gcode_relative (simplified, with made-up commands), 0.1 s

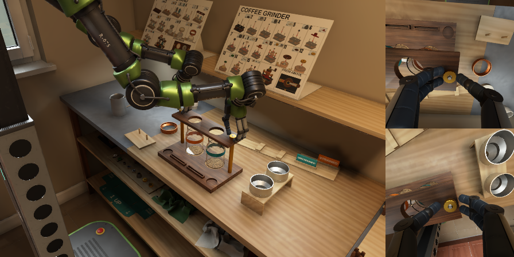R 511 -458 1022, 0 0 -100, -18 -98 0, 34, tips 0 -26 145, 12 25 147, -12 25 147. L 509 -168 1021, 0 1 -100, 4 100 1, 22, tips 0 20 144, 12 -19 146, -12 -19 146. Base. Camera -247 -1043 1623, 58 62 -52, 73 -68 0

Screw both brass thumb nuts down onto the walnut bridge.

T1 G91 G1 X-0.1 Y1.0 Z-0.9 A0.0 B0.0 C0.0 S18.6
T1 M100 (thumb) 0.0 6.0 0.0
T1 M100 (middle) 0.0 -6.0 0.0
T2 G91 G1 X0.0 Y0.0 Z0.0 A0.0 B0.0 C0.0 S20.6
